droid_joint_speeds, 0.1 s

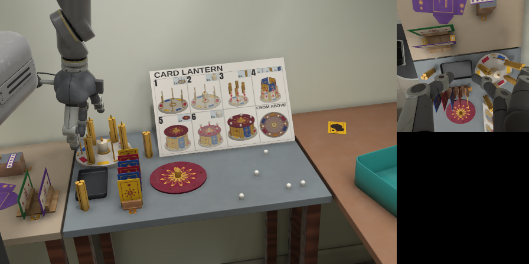R joints 21 60 20 111 -42 16 20, 533 18 140, 2 14 -99, 100 5 3, 39, tips 0 -32 176, 30 123 158, 0 30 178, -30 125 157. Torso joints 907. Camera -506 -407 688, 88 11 -46, 9 -99 -6

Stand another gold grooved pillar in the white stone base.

[-0.41, -0.20, -0.56, 0.57, 1.01, -1.10, 1.45, 0.74, 0.000, 0.000, 0.000, 0.000, 0.000, 0.000, 0.000, 0.000, 0.000, 0.000, 0.000, 0.000, 0.000]
